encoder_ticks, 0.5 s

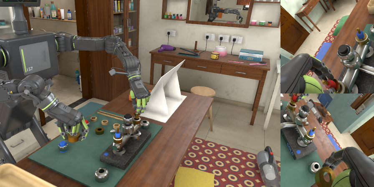R joints 73 55 -65 93 78 -63 4, 566 -255 189, 1 1 -100, 86 52 1, 37, tips 14 21 124, 24 73 126, 7 72 126, -10 43 56, -22 42 51. L joints 92 25 -98 70 86 -46 16, 644 74 165, 0 -4 -100, -84 54 -2, 13, tips 14 -32 124, 24 -60 125, 6 -60 125, -10 -42 56, -22 -42 51. Torso joints 445. Base. Camera 1076 -746 652, -42 82 -40, 88 47 3
2877,2676,1305,3102,2939,1330,2089,37,14,21,124,24,73,126,7,72,126,-10,43,56,-22,42,51,3092,2338,932,2840,3026,1527,2225,13,14,-32,124,24,-60,125,6,-60,125,-10,-42,56,-22,-42,51,445,0,0,2048

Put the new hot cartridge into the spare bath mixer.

2877,2676,1305,3102,2939,1330,2090,21,17,48,116,22,58,123,6,60,122,-11,42,56,-22,42,51,3076,2339,931,2838,3018,1541,2226,0,16,-44,121,23,-54,123,6,-55,123,-10,-42,56,-21,-42,51,445,0,0,2048
